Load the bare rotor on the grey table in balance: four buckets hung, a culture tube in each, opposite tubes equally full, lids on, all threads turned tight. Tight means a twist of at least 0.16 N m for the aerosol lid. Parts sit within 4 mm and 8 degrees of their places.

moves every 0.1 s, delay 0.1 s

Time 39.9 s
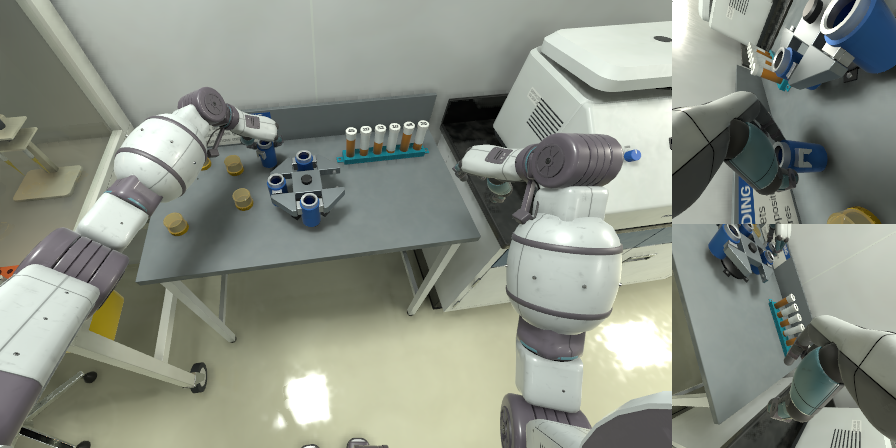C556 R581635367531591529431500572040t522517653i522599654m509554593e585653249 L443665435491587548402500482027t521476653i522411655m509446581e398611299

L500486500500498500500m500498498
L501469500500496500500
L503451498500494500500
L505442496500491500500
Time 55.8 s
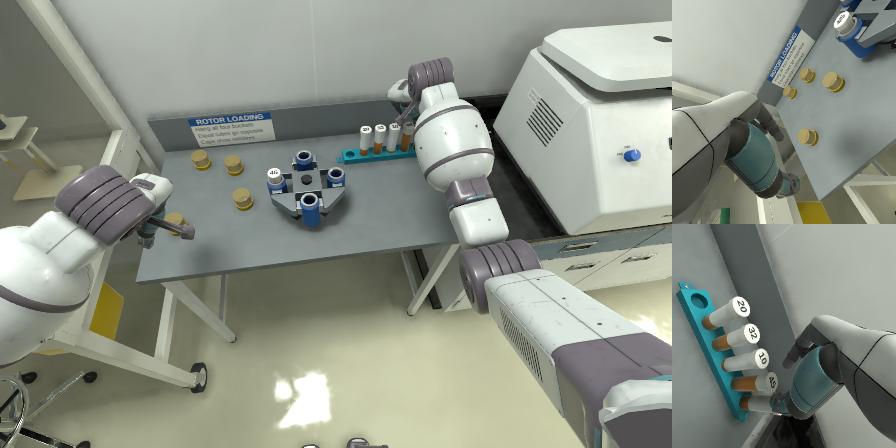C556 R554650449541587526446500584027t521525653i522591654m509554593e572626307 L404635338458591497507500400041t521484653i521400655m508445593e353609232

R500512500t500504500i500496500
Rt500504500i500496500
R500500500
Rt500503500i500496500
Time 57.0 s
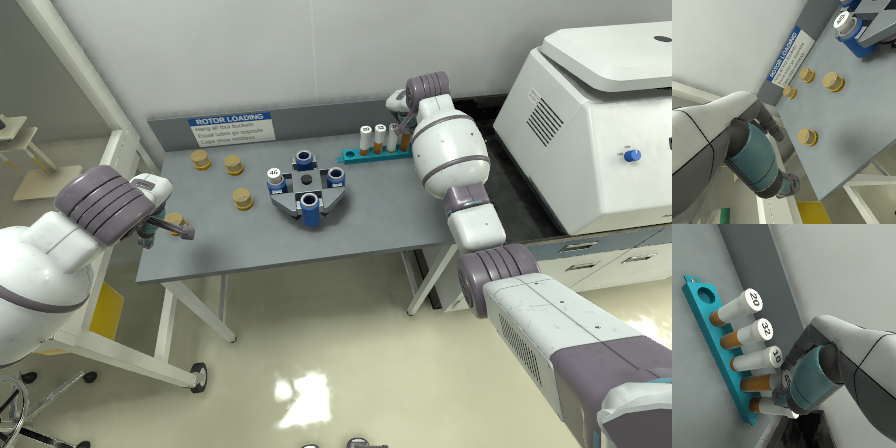C556 R554657449540588526446500584013t521534653i523582654m509554589e571627306 L404635338458591497507500400041t521484653i521400655m508445593e353609231

R500457500500498500500t502515496i502485496m500500496
R501446499500495500500m500500496
R499440498500492500500m500500496 L500500500
R497438496499491500500m500500496
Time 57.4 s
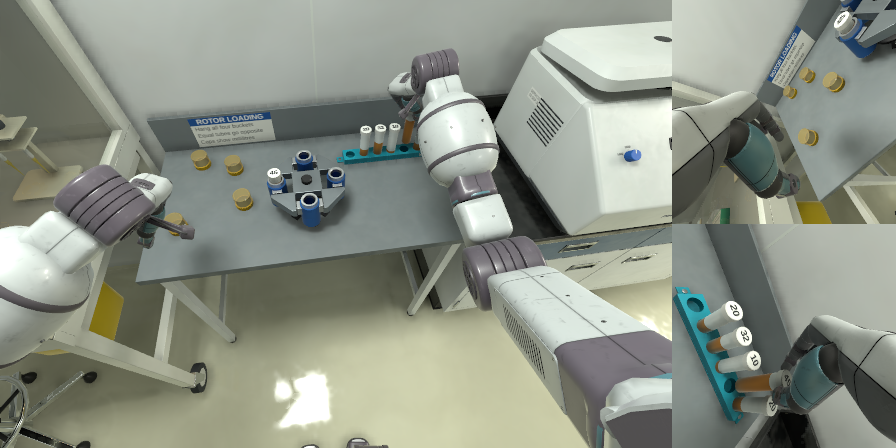C556 R555638449539587529442499581013t521534653i523582654m509554583e575622310 L404635338458591497507500400041t521484653i521400655m508445593e353609232

R486449486499490500500
R469470472500490500500m500501498
R457490461499490500500e492518485
R452497457499491500500
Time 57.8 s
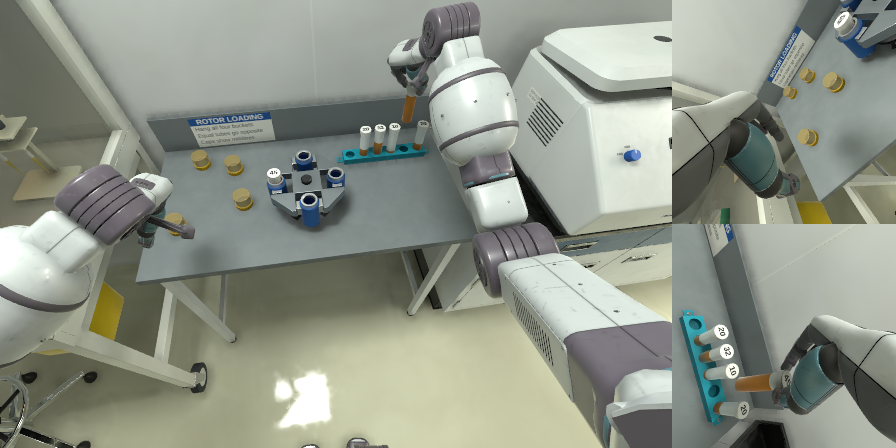C556 R548621443535587534432499573014t521534653i523582654m509554579e576620311 L404635339458591497507500400041t521484653i521400655m508445593e353609231

R451498456499491500500
R452501456499491500500
R452501457499491501500e501512485
R451501457499491501500e506508488
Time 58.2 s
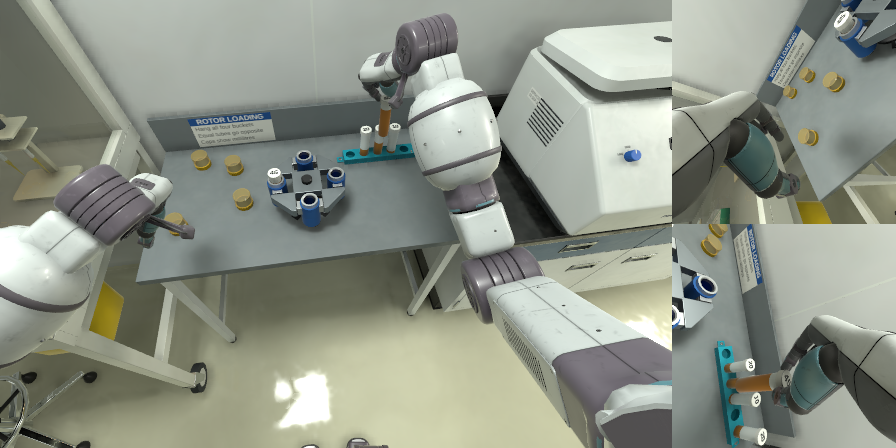C556 R528619424531587538423500563014t522534653i523582654m509555579e573629303 L404635339458591497507500400041t521484653i521400655m508445593e353609232

R452501456499491500500
R452504456499491500500
R456507460499491501500
R464511468499492501500
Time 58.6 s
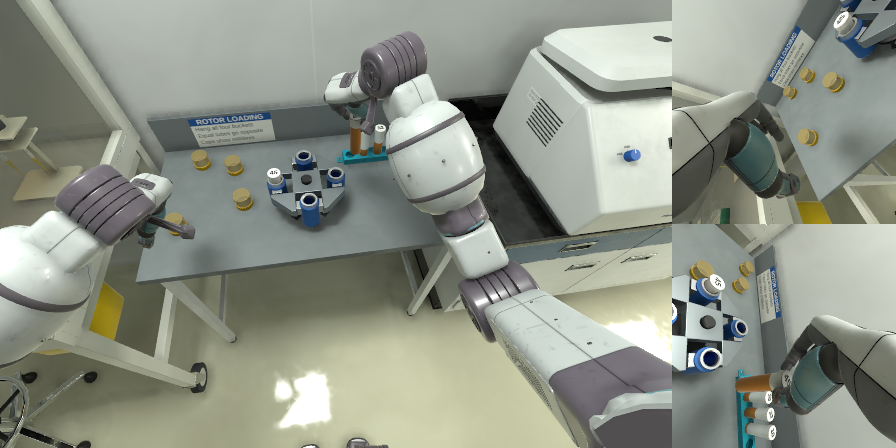C556 R508620406526587542415500553014t522534653i523582654m509555579e572633298 L404635339458591497507500400041t521484653i521400655m508445593e353609232

R476512479499494500500e503504493
R489507491e507500499
R498502498
hold
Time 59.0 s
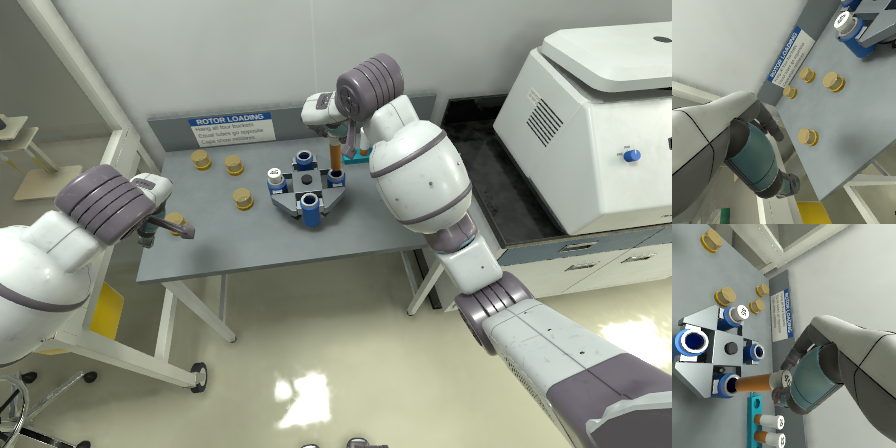C556 R498623397522587544411500546014t522534653i523582654m509555579e572636295 L404635339458591497507500400041t521484653i521400655m508445593e353609232

hold
R502504498500500502500
R504510497501500503500
R503518498
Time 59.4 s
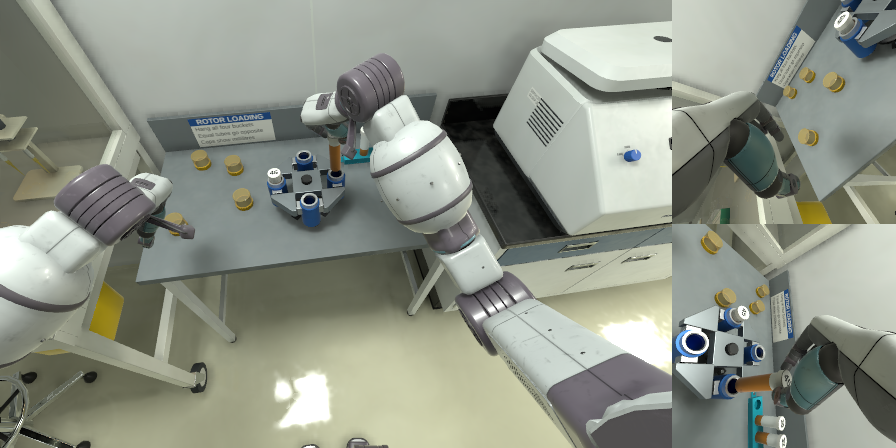C556 R498624396521588543411499546014t522534653i523582654m509555579e573636294 L404635339458591497507500400041t521484653i521400655m508445593e353609232

R502522500
R500526500
R500527500
R499526500
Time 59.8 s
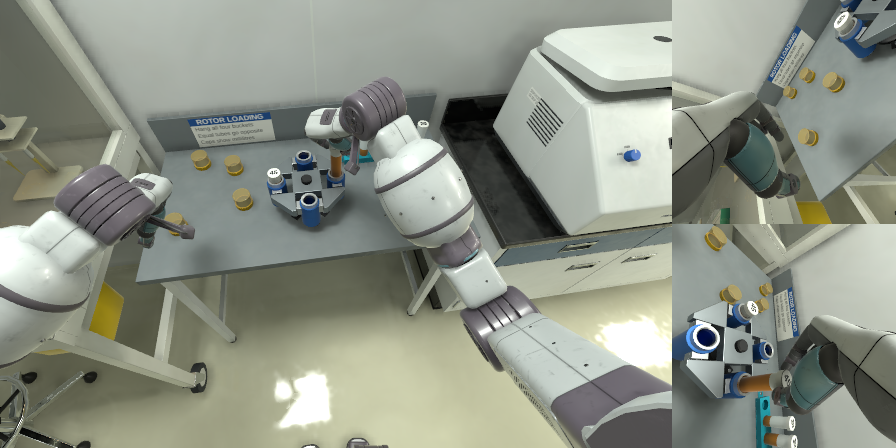C556 R498635396520588544411497546014t522534653i523582654m509555579e575640287 L404635339458591497507500400041t521484653i521400655m508445593e353609232

R500525500
R500522500
R500519499
R499517499
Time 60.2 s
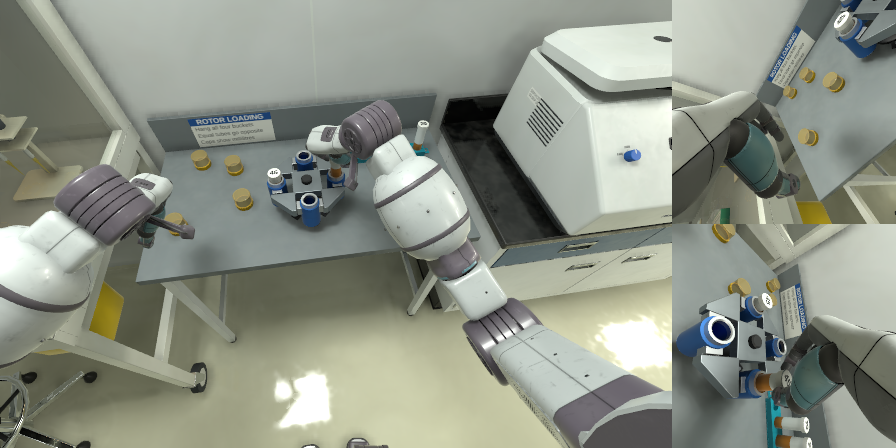C556 R499644396520588544411497546014t522534653i523582654m509555579e576642284 L404635339458591497507500400041t521484653i521400655m508445593e353609232

R500515500
R500510500
hold
hold
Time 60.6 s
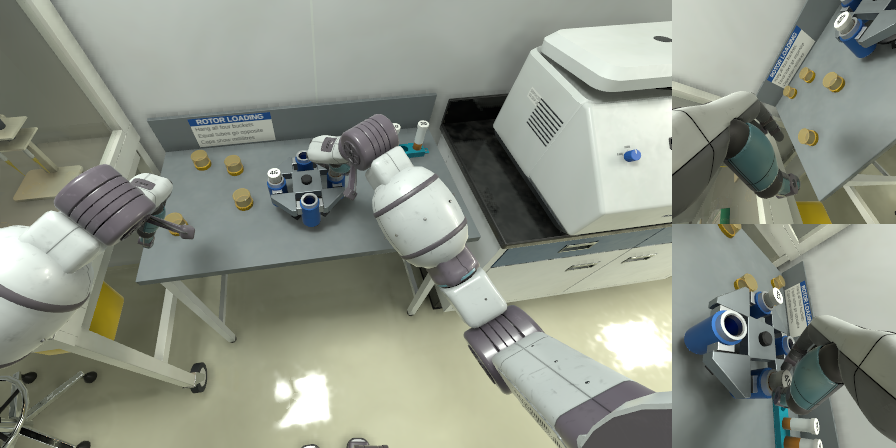C556 R498650396520588544411497546014t521534653i523582654m509555579e576643281 L404635339458591497507500400041t521484653i521400655m508445593e353609232

hold
Rt502512497i502489497m500501500
Rt501504499i501496499m500501500
Rt500499500i500501500m500499500
Rm500499500
Rt500499500
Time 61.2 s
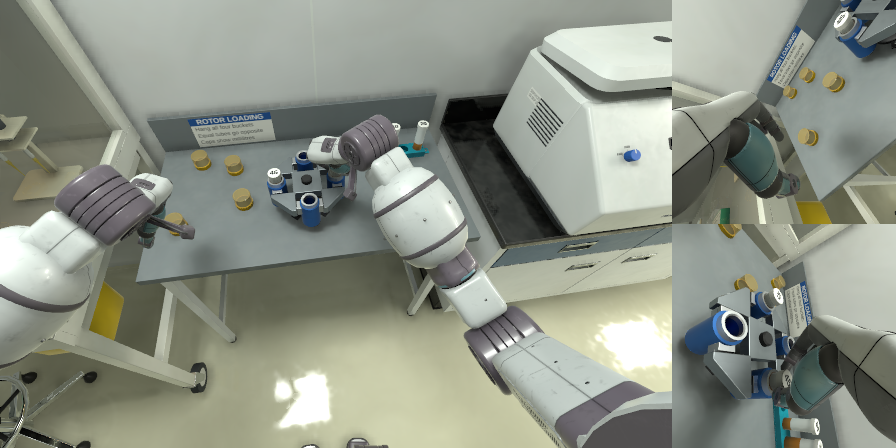C556 R498650396520588544411497546016t521533653i523583654m509556579e576643281 L404635339458591497507500400041t521484653i521400655m508445593e353609232

R500500501i500501500
R500497501t500497500i499503500
R501492501t501494500i499506500m500500504
R503478502m500500507e497496508
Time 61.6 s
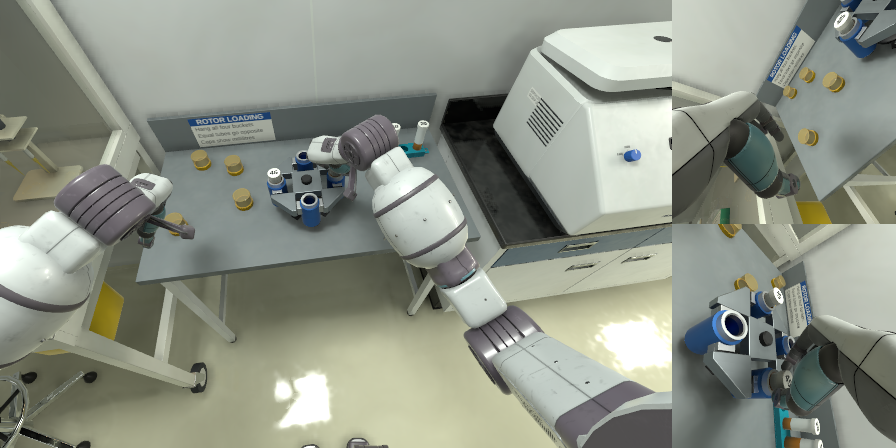C556 R498650396520588544411497546018t521531653i523585655m509555579e576643281 L404635339458591497507500400041t521484653i521400655m508445593e353609232

R508467506500501500500t500498500i500501500m500498509
R523472518500502500500t500498500i500502500m500500508
R539485531499502500500m500500506
R548496538499502500500m500500503
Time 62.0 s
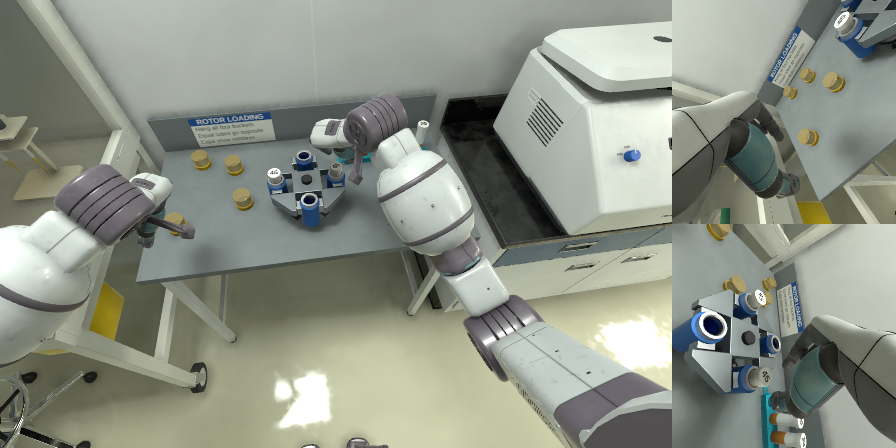C556 R505639401521588544412497547025t522526653i522590655m509554590e580638289 L404635339458591497507500400041t521484653i521400655m508445593e353609232

R550498540500502499500m500500502
R549500539500502499500
R548499538500502500500m500501501e515485514
R548500538500502500500e513485514
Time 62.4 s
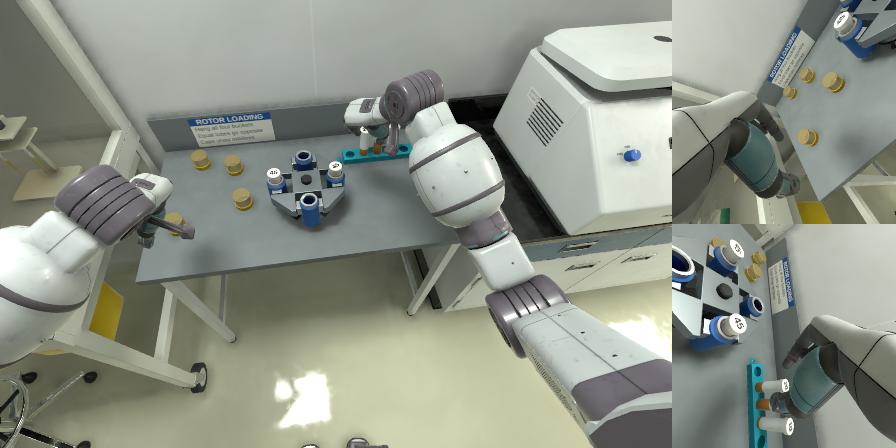C556 R523638416522588542413498549027t521525653i522591655m509554592e586633294 L404635339458591497507500400041t521484653i521400655m508445593e353609231

R549501538500502499500
R549500538501502499500
R549500538501502499500
R548504538500502499500
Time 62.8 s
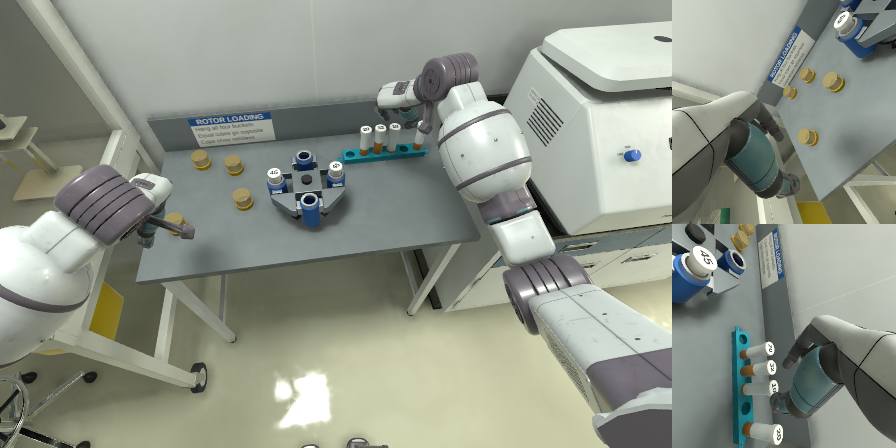C556 R544638432524588541414499552027t522525653i522591655m509554593e592625300 L404634339458591497507500400041t521484653i521400655m508445593e353609232

R546508537500502499500
R536516529500502500500
R525521520501502500500
R512516510
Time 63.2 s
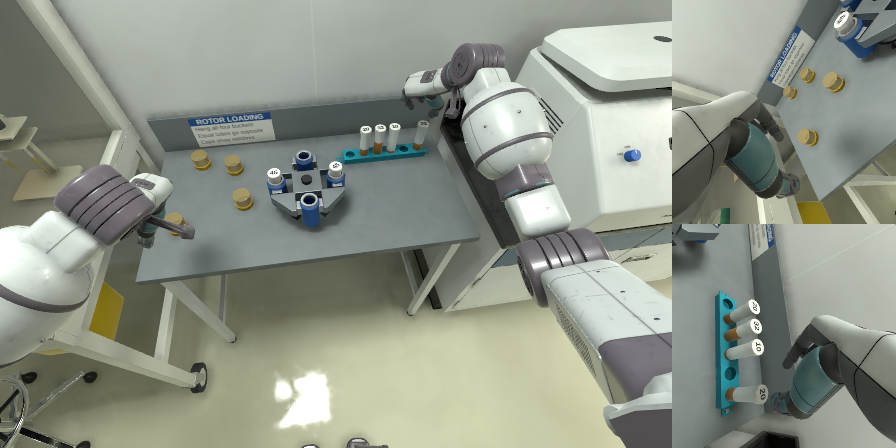C556 R563641448526588540416500554027t522525653i522591655m509554593e594617308 L404634339458591497507500400041t521484653i521400655m508445593e353609232

R503506502
R499500499
hold
hold
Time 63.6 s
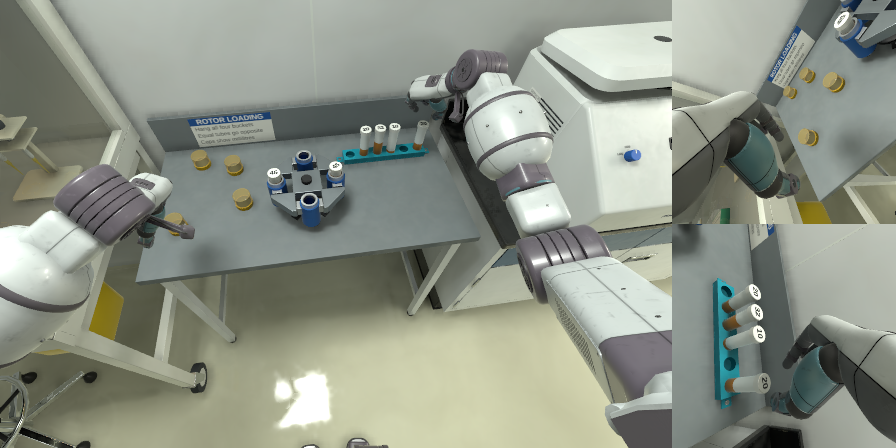C556 R566645450526588541417499555027t522525653i522591655m509554593e594616309 L404634339458591497507500400041t521484653i521400655m508445593e353609232

hold
R500501500
R500502500
hold
hold
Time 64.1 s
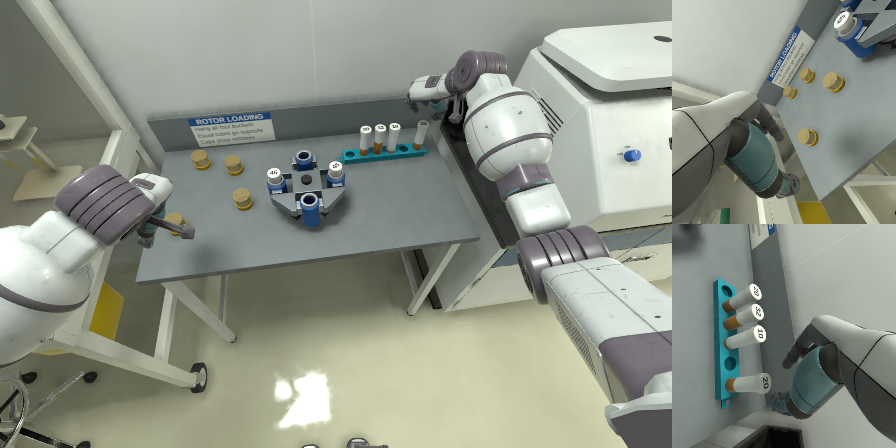C556 R566646450526588541417499555027t522525653i522591655m509554593e594616308 L404635339458591497507500400041t521484653i521400655m508445593e353609232

hold
R500512500
R500524499t500501500i500499500
R500528499t500504500i500495500
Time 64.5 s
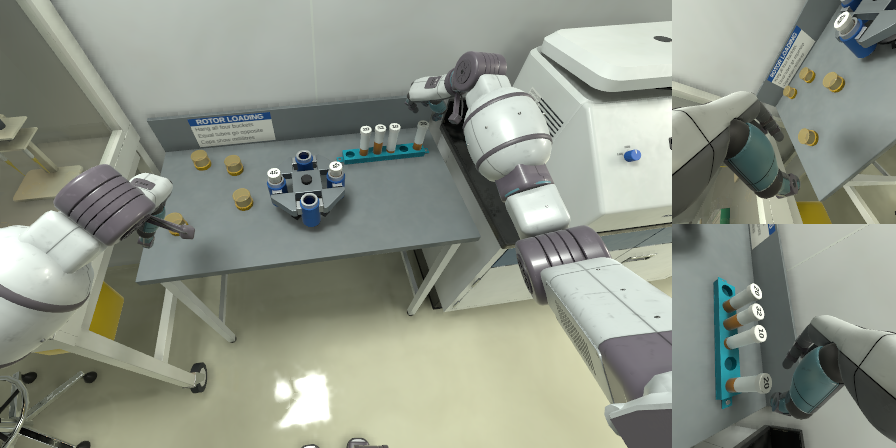C556 R566647450526588541417499555027t522525653i522591655m509554593e594617308 L404634339458591497507500400041t521484653i521400655m508445593e353609232

R500520501
R500511500t500504500i501495500
Ri501495500
Rt500503500
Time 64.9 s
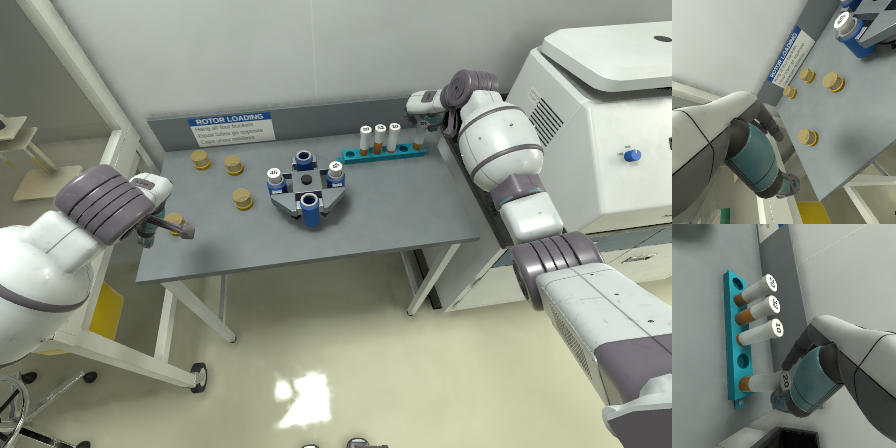C556 R566656450526588541417499555021t522529653i522586655m509554593e593619307 L404634338458591497507500400041t521484653i521400655m508445593e353609232

Ri500496500
Rt499503500i500496500
Rt500501500i500498500
Rt501507499i501493498m500500497
Rt502512497i502488496m500499496
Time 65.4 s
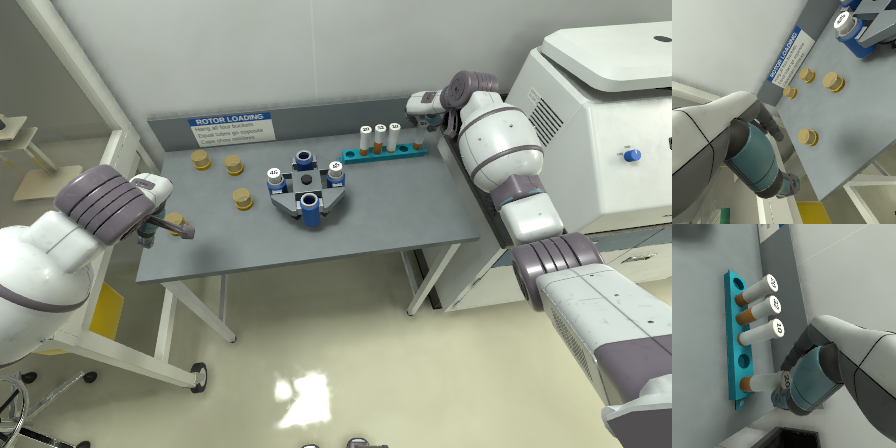C556 R566656450526588541417499555017t521531653i523582655m509554593e593619307 L404635339458591497507500400041t521484653i521400655m508445593e353609232

Rt501514497i502487497m500500496
Rt501515497i502487497m500500496
Rm500500496
R500499500t502515496i502486496m500500496
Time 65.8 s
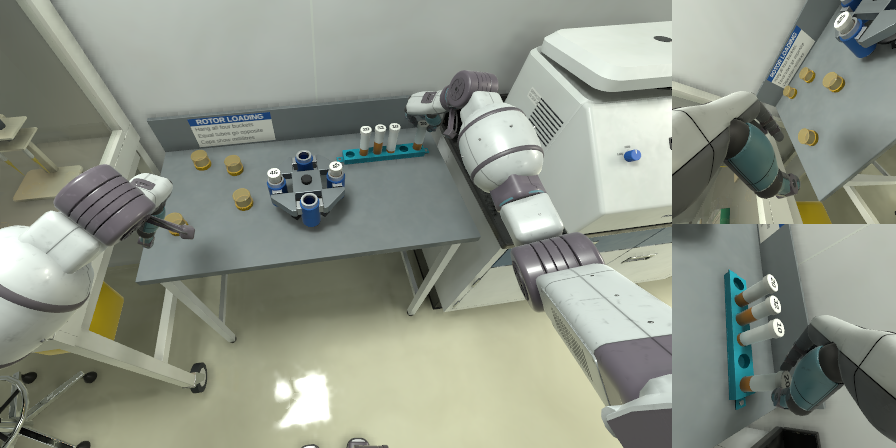C556 R566656450526588541417499555015t521532653i523581655m509554588e593619306 L404635339458591497507500400041t521484653i521400655m508445593e353609232

Ri502485496m500500496
Rt502515496m500500496
Rm500500496
Rm500501497
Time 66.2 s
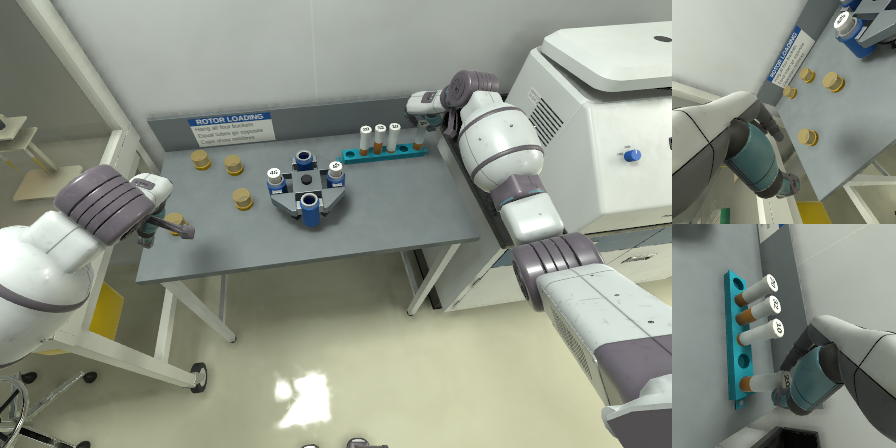C556 R566656450526588541417499555014t521533653i523581655m509554582e593619307 L404635339458591497507500400041t521484653i521400655m508445593e353609232

R500491500
R500475500
R500456500500498499500e504489508
R500444500499495500500
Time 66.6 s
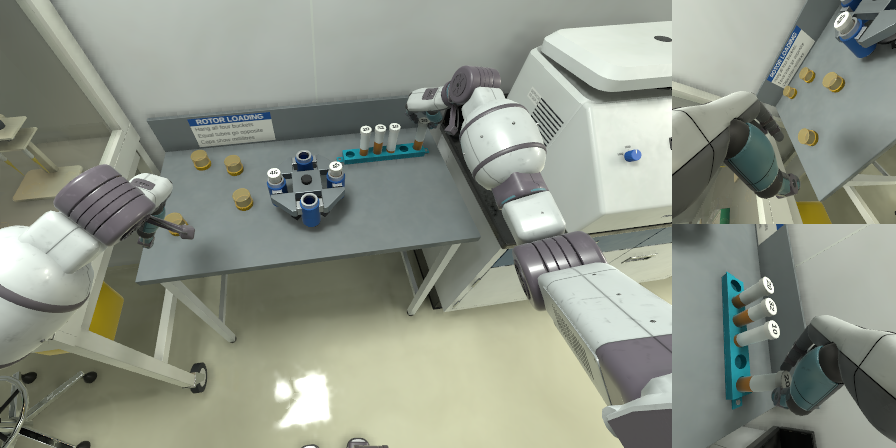C556 R566652450526587541416499555015t521533653i523581655m509555579e594618307 L404634338458591497507500400041t521484653i521400655m508445593e353609231

R491442496499493500500
R477448490500491500500
R461464484500490500500
R448481480499490500500
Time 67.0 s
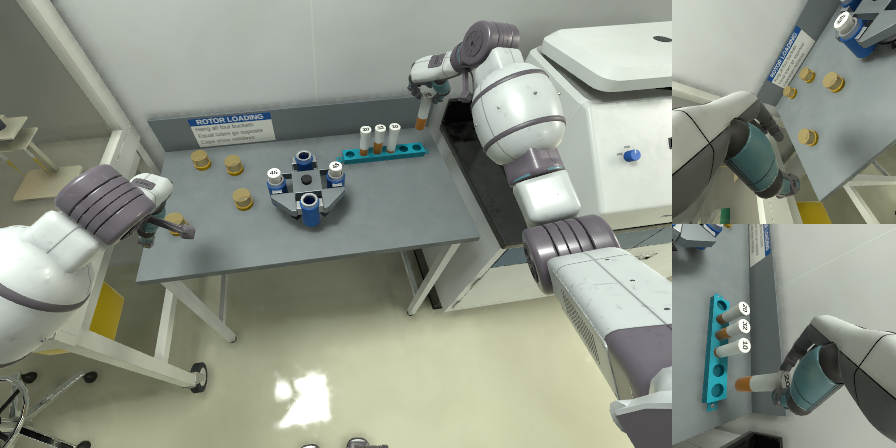C556 R562629448523587543412500547015t521533653i523581655m509555579e596612311 L404635339458591497507500400041t521484653i521400655m508445593e353609232

R440494477499491500500
R438499477500492501500
R439500476500492501500
R440501476499492500500e476512499
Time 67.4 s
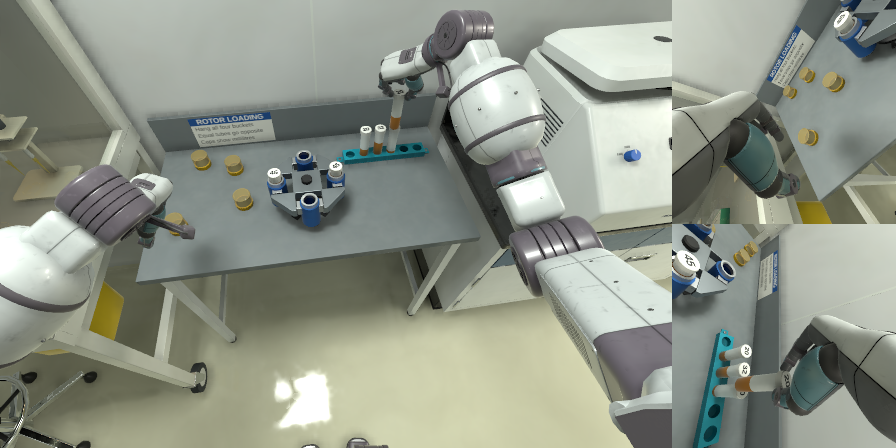C556 R538624439517587546406500535015t521533653i523581655m509555579e591615311 L404635339458591497507500400041t521484653i521400655m508445593e353609232

R439500476499492501500
R438500476500491501500
R439499477500491500500
R440500476499492500500
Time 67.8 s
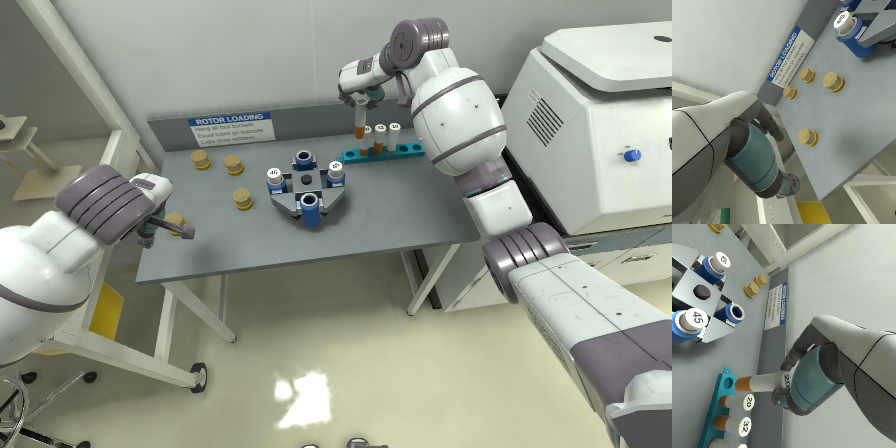C556 R512624428511587547403499523015t521533653i523581655m509555579e581620311 L404634338458591497507500400041t521484653i521400655m508445593e353609232

R441500477499492501500
R442500477500492501500e479501504
R450500480500493500500e489495507
R463500485500495500500e493494506
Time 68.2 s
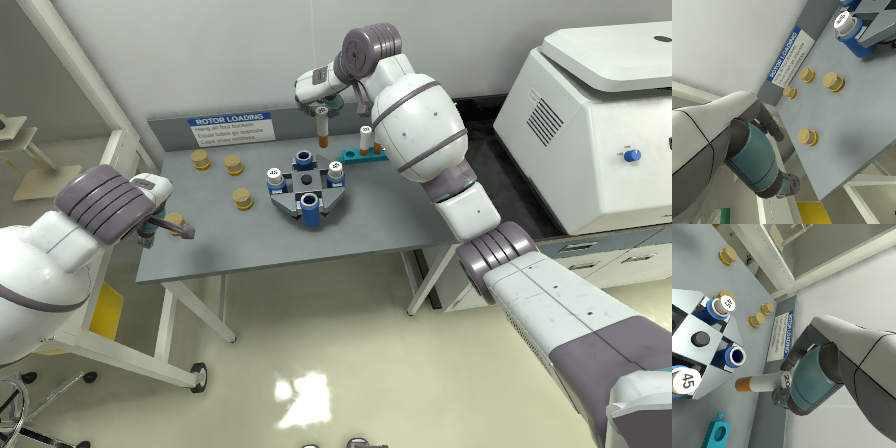C556 R486624418505588548401499511015t521533653i523581655m509555579e571621312 L404635338458591497507500400041t521484653i521400655m508445593e353609232

R478499492500497501500
R491500496
hold
hold
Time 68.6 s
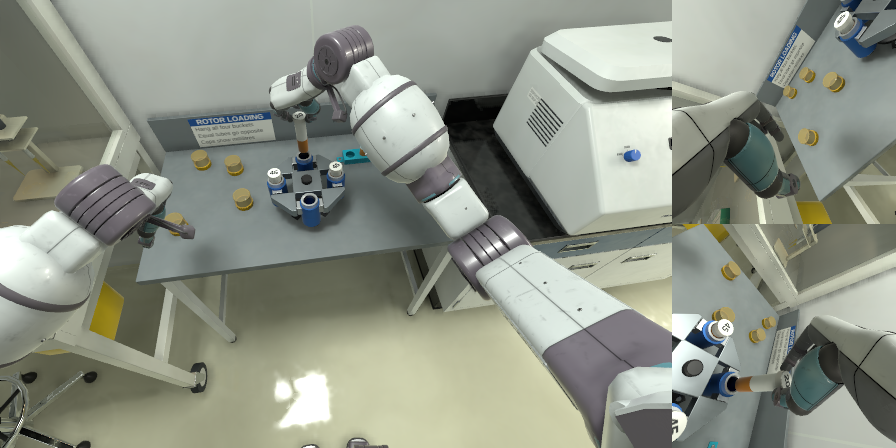C556 R475624414503587548400500507015t521533653i523581655m509555579e568620314 L404635339458591497507500400041t521484653i521400655m508445593e353609232

hold
R500506499500500501500
R501512498
R501519498500500501500
